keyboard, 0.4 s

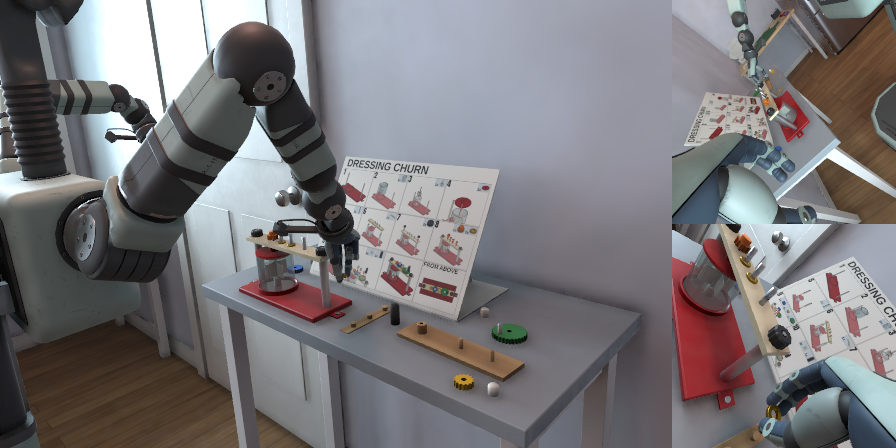R -16 364 936, 2 100 5, 27 -6 96, 11, tips 13 27 104, 20 49 105, 5 51 105, -8 35 48. L -455 239 1340, 0 100 1, -80 -1 60, 35, tips 13 -15 104, 20 -63 105, 5 -63 105, -8 -34 56. Base. Camera 469, -2 27 96, 100 7 0

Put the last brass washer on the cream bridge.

R> a46 r69 w62 x11 ring 0 1 -1 L> x1
